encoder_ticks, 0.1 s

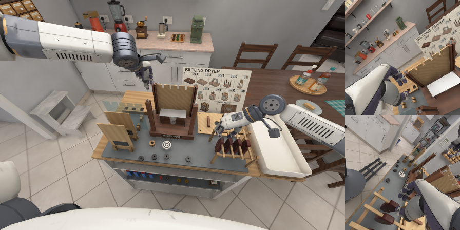R joints 59 60 -69 107 102 -63 -52, 458 -195 184, 0 0 -100, 0 100 0, 22, tips 15 28 124, 24 65 125, 6 65 125, -10 40 66, -22 39 60. L joints 123 40 -125 108 71 -56 77, 596 169 338, 3 -2 -100, -100 -3 -3, 20, tips 15 -29 124, 24 -64 126, 7 -65 125, -10 -39 66, -21 -39 59. Torso joints 864. Base. Head 6 50. Camera 127 8 692, 64 7 -76, 11 -99 0
2722,2731,1258,3270,3212,1326,1452,22,15,28,124,24,65,125,6,65,125,-10,40,66,-22,39,60,3447,2504,631,3278,2861,1411,2929,20,15,-29,124,24,-64,126,7,-65,125,-10,-39,66,-21,-39,59,864,0,0,2048,2118,2613

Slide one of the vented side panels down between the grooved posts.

2723,2731,1258,3270,3211,1325,1454,21,15,29,124,24,65,125,6,65,125,-10,40,66,-21,39,59,3466,2636,632,3365,2841,1382,2870,21,15,-29,124,24,-64,126,7,-65,125,-10,-40,66,-21,-39,59,864,0,0,2048,2118,2613
